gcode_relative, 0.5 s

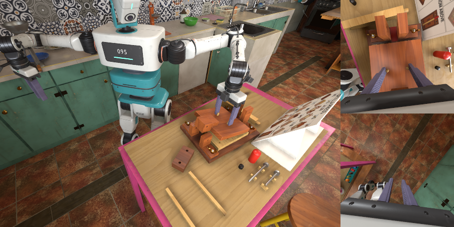R 341 -390 176, 0 0 -100, -26 -96 0, 30. L 200 524 122, 0 2 -100, 71 70 2, 82. Base. Camera 827 400 678, -71 -17 -68, -24 97 1

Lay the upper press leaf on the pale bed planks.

T2 G91 G1 X1.7 Y0.5 Z-8.7 A0.0 B0.0 C0.0 S71.6
